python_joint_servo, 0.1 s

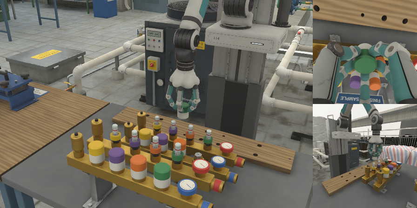R joints 2 38 105 0 36 -46, 583 -18 185, 0 0 -100, 72 70 0, 36, tips 0 -25 147, 24 -8 146, 15 21 147, -15 22 147, -25 -8 146. Torso joints 868. Base. Camera 1520 390 712, -78 -43 -45, -49 87 0
arm.servo_j([0.038, 0.664, 1.838, 0.004, 0.634, -0.810])
arm.gripper.move(0.036)
arm.move_thumb(0.000, -0.025, 0.147)
arm.move_index(0.024, -0.008, 0.146)
arm.move_middle(0.015, 0.021, 0.147)
arm.move_ring(-0.015, 0.022, 0.147)
arm.move_little(-0.025, -0.008, 0.146)
torso.move(0.868)
base.move(0.000, 0.000, 0.000)

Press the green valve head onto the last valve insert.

arm.servo_j([-0.020, 0.698, 1.710, 0.002, 0.729, -0.795])
arm.gripper.move(0.021)
arm.move_thumb(0.000, -0.009, 0.138)
arm.move_index(0.004, -0.002, 0.135)
arm.move_middle(0.002, 0.002, 0.134)
arm.move_ring(-0.002, 0.003, 0.134)
arm.move_little(-0.004, -0.001, 0.135)
